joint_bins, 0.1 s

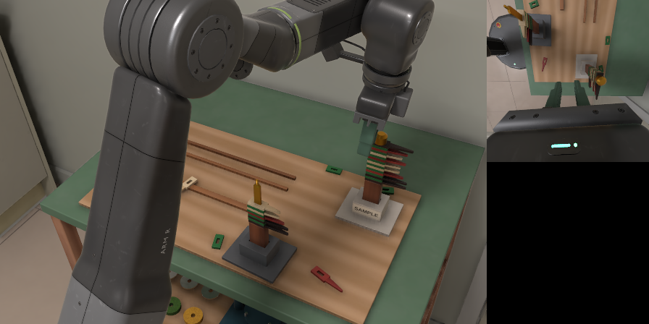R joints 22 36 63 5 83 73, 558 -249 1071, 0 9 -100, 99 -10 -1, 24. Torso joints 447. Base. Camera -165 -300 1655, 70 26 -66, 31 -95 -4

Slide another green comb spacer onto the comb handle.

128 142 101 131 143 124 57 128 128 128 128
